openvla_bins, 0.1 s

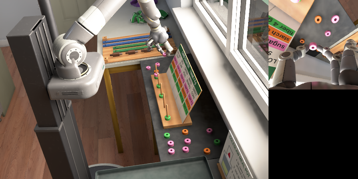R 180 -220 1989, 32 66 68, -63 -38 67, 23, tips 0 -25 175, 30 111 168, 0 21 178, -30 106 170. Camera 1083, -11 -82 -56

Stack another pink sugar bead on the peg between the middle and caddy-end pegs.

123 133 111 127 120 123 14 128 128 128 128 127 129 128 128 128 128 126 129
